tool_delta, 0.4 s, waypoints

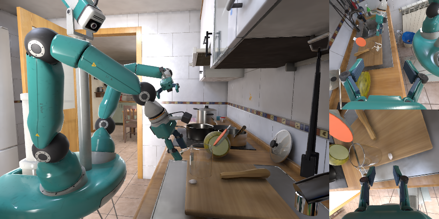R 54 201 601, 49 83 24, -38 46 -80, 46. L 16 13 963, 1 54 -84, -92 33 20, 96. Camera 1247, 0 10 100, 100 0 0

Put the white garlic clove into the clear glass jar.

R503506560485508435500 L501501500500500500500
